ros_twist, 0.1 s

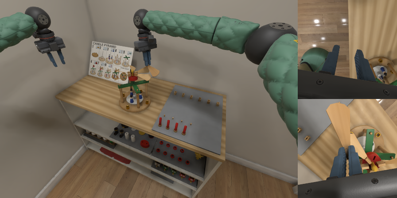R 826 164 312, -13 -14 -98, -72 69 0, 7. L 715 630 321, 0 0 -100, 88 -47 0, 31. Base. Head 11 40. Camera 148 24 641, 75 15 -65, 19 -98 0

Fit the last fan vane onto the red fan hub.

right_twist: {linear: {x: -0.035, y: 0.205, z: 0.046}, angular: {x: 0.02, y: -0.04, z: -1.13}}
right_gripper: {position: 0.000}
left_twist: {linear: {x: 0.000, y: 0.000, z: 0.000}, angular: {x: 0.00, y: 0.00, z: 0.00}}
left_gripper: {position: 0.031}
cmd_vel: {linear: {x: 0.000, y: 0.000}, angular: {z: 0.00}}
head: {pan: 0.00, tilt: 0.00}
